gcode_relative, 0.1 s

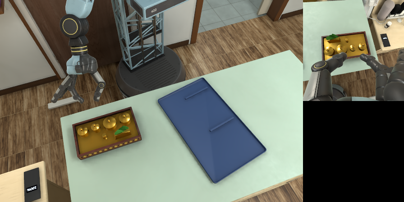R 512 -599 191, 53 -29 -80, -44 -90 3, 38, tips 0 -32 176, 30 125 156, 0 29 178, -30 122 159. Camera 1081 -630 948, -46 26 -85, 54 84 -3

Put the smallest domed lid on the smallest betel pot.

M2
